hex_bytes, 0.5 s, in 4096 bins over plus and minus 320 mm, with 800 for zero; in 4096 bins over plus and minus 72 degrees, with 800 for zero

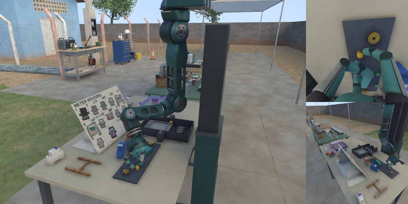R -72 612 818, 0 100 0, -59 0 81, 37, tips 0 29 106, 22 13 152, -22 13 152. Base. Camera 646, 0 34 94, 100 0 0

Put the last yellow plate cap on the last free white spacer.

7FE80083B800800800C05800800800800800800800800800800800800
